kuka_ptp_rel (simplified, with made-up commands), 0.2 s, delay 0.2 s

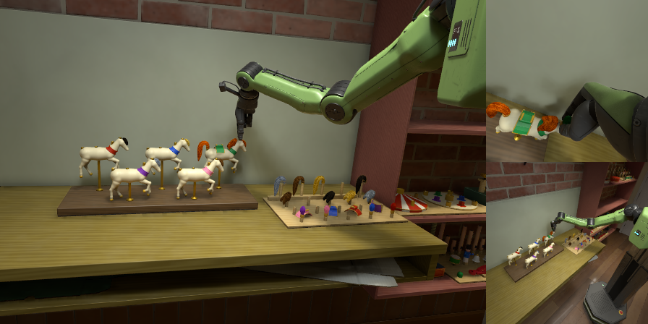R joints 36 39 64 -85 57, 556 -573 212, 1 0 -100, 24 -97 0, 3, tips 14 32 124, 17 55 126, 6 44 66, -10 42 58. Torso joints 811. Base. Camera 305 554 412, 20 -95 -25, -97 -22 7

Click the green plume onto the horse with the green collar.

PTP_REL {A1 -0.13, A2 0.05, A3 0.26, A4 -0.14, A5 0.07}
GRIP(11.8)
SET_thumb({thumb_x 0.3, thumb_y -4.3, thumb_z 0.0})
SET_index({index_x -0.6, index_y 6.4, index_z -0.5})
SET_middle({middle_x 0.0, middle_y 0.0, middle_z 1.0})
SET_ring({ring_x 0.0, ring_y -0.4, ring_z 1.9})
